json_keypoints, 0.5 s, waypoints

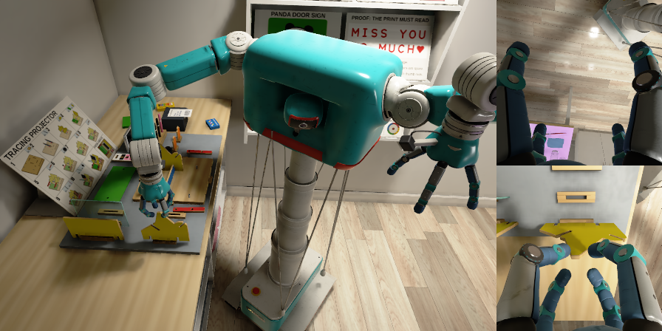R 496 -206 174, 0 -1 -100, 16 99 -1, 32, tips 0 -22 123, 22 0 123, 0 23 123, -23 0 123. L 265 390 464, 0 0 -100, 0 -100 0, 126, tips 0 73 123, 73 0 123, 0 -73 123, -73 0 123. Base. Camera 829 377 862, -61 -47 -63, -62 78 2
{"right": {"points": [496.2, -205.5, 294.3, 491.8, -231.8, 174.5, 500.0, -180.9, 174.1], "thumb": [0.0, -22.4, 123.1], "index": [22.3, 0.0, 122.7], "middle": [0.0, 22.6, 123.5], "ring": [-23.1, 0.0, 122.9]}, "left": {"points": [265.5, 390.3, 583.8, 265.4, 317.2, 463.8, 265.4, 463.3, 463.8], "thumb": [0.0, 72.7, 123.1], "index": [72.8, 0.0, 123.1], "middle": [0.0, -72.8, 123.1], "ring": [-72.8, 0.0, 123.1]}, "base": [0.0, 0.0, 0.000]}

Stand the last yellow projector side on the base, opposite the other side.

{"right": {"points": [491.9, -208.6, 277.5, 489.9, -227.6, 157.4, 496.3, -188.2, 157.6], "thumb": [0.0, -17.4, 123.1], "index": [18.3, 0.0, 122.7], "middle": [0.0, 16.6, 122.5], "ring": [-19.1, 0.0, 122.9]}, "left": {"points": [265.3, 390.4, 583.8, 265.3, 317.3, 463.7, 265.2, 463.4, 463.8]}}
